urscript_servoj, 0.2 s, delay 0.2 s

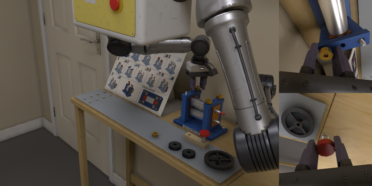R joints -14 33 -21 123 25 -95 4, 273 -261 138, 0 1 -100, 50 -87 0, 34. L joints 33 21 -60 95 39 -95 117, 440 83 159, 0 0 -100, -86 50 0, 32. Torso joints 626. Base. Camera -568 -680 668, 61 68 -40, 75 -67 1
servoj([-0.2406, 0.5817, -0.3605, 2.1495, 0.4331, -1.6646, 0.0638]) # right
rq_move(162) # right
servoj([0.5672, 0.3738, -1.0404, 1.6657, 0.6741, -1.6540, 2.0360]) # left
rq_move(168) # left
set_torso([0.626])
set_base([0.000, 0.000, 0.0000])

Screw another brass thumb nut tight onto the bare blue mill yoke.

servoj([-0.2408, 0.5813, -0.3609, 2.1487, 0.4325, -1.6637, 0.0636]) # right
rq_move(255) # right
servoj([0.5232, 0.3503, -0.9781, 1.6690, 0.6248, -1.6836, 2.2575]) # left
rq_move(214) # left
set_base([0.000, 0.000, 0.0001])
